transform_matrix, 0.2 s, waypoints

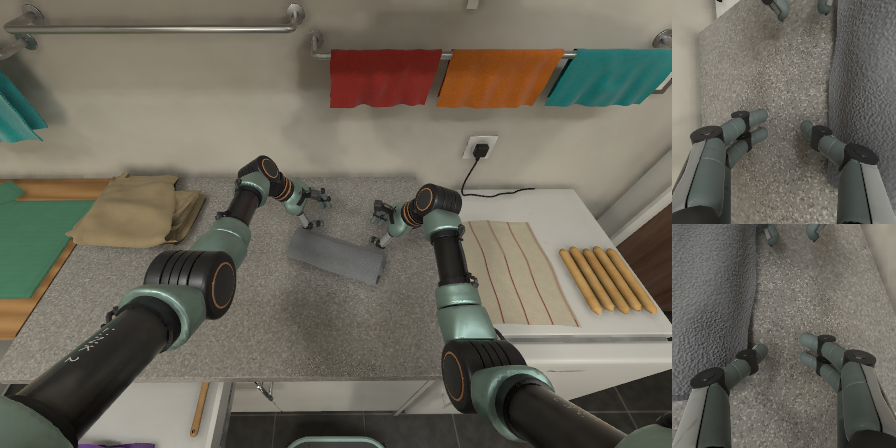R 640 -109 193, 36 42 -83, 93 -25 27, 34, tips 0 -26 146, 12 25 147, -12 25 147. L 697 39 197, 21 -57 -79, -88 24 -41, 35, tips 0 26 145, 12 -26 146, -12 -25 147. Base. Head 0 50. Camera 132 0 837, 64 0 -77, 0 -100 0
right matrix: 0.089 0.930 0.358 0.640 0.872 -0.246 0.424 -0.109 0.482 0.274 -0.832 0.193; gripper: 0.034; thumb: 0.000 -0.026 0.146; index: 0.012 0.025 0.147; middle: -0.012 0.025 0.147
left matrix: -0.423 -0.881 0.210 0.697 -0.783 0.240 -0.573 0.039 0.455 -0.407 -0.792 0.197; gripper: 0.035; thumb: 0.000 0.026 0.145; index: 0.012 -0.026 0.146; middle: -0.012 -0.025 0.147
base: 0.000 0.000 0.000
head: 0.000 0.879

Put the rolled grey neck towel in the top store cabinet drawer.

right matrix: 0.088 0.930 0.358 0.641 0.872 -0.246 0.424 -0.109 0.482 0.275 -0.832 0.202; gripper: 0.035; middle: -0.012 0.025 0.146
left matrix: -0.423 -0.881 0.210 0.698 -0.784 0.240 -0.573 0.039 0.455 -0.407 -0.792 0.206; thumb: 0.000 0.027 0.146
